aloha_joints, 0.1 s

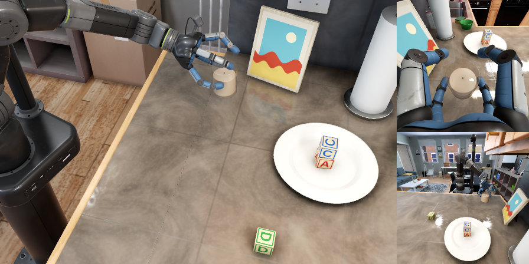R joints -14 22 51 110 69 -55 73, 490 430 144, 92 24 -31, -4 -74 -67, 82, tips 0 -47 146, 47 0 146, 4 51 147, -52 -4 147. Camera 868 -344 824, -35 58 -74, 86 52 0
[-0.236, 0.391, 0.888, 1.919, 1.211, -0.954, 1.266, 0.55, 0.000, -0.047, 0.146, 0.047, 0.000, 0.146, 0.004, 0.051, 0.147, -0.052, -0.004, 0.147]

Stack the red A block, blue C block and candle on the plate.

[-0.169, 0.405, 0.859, 1.828, 1.201, -0.820, 1.177, 0.45, 0.000, -0.047, 0.146, 0.047, 0.000, 0.146, -0.013, 0.019, 0.138, -0.018, 0.013, 0.138]
